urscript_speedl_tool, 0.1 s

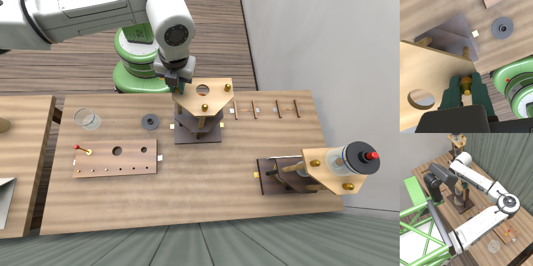R -36 478 300, 0 100 0, -98 0 20, 18. Base. Camera 1541, 6 95 31, 100 -7 0

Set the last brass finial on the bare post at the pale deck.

speedl(in_tool([0.009, -0.005, 0.000, 0.00, 0.00, 0.00]), a=5)
rq_move(178)
set_base([0.000, 0.000, 0.00])
